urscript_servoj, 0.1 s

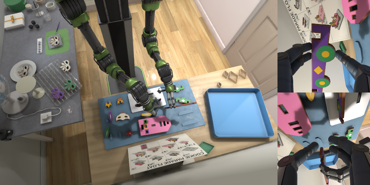R joints -28 28 86 -1 -73 -130, 615 138 177, -5 52 -86, -98 15 15, 20, tips 0 -20 145, 12 18 146, -12 18 147. L joints 2 -4 113 -13 -69 -17, 633 249 170, 97 -5 -22, -18 41 -90, 45, tips 0 32 145, 12 -31 147, -12 -31 147. Torso joints 703. Base. Camera 904 -37 1172, -38 8 -92, 23 97 -1
servoj([-0.4904, 0.4914, 1.5081, -0.0135, -1.2743, -2.2740]) # right
rq_move(214) # right
set_thumb([0.000, -0.020, 0.145]) # right
set_index([0.012, 0.018, 0.146]) # right
set_middle([-0.012, 0.018, 0.147]) # right
servoj([0.0292, -0.0768, 1.9785, -0.2189, -1.1978, -0.3045]) # left
rq_move(164) # left
set_thumb([0.000, 0.032, 0.145]) # left
set_index([0.012, -0.031, 0.147]) # left
set_middle([-0.012, -0.031, 0.147]) # left
set_torso([0.703])
set_base([0.000, 0.000, 0.0000])

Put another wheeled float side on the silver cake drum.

servoj([-0.4942, 0.7318, 1.2398, -0.0265, -1.3832, -2.1626]) # right
rq_move(213) # right
set_thumb([0.000, -0.020, 0.146]) # right
servoj([-0.0037, -0.0644, 1.9659, -0.2403, -1.2106, -0.5020]) # left
rq_move(194) # left
set_thumb([0.000, 0.024, 0.144]) # left
set_index([0.012, -0.025, 0.145]) # left
set_middle([-0.012, -0.025, 0.145]) # left
set_base([0.000, 0.000, -0.0004])
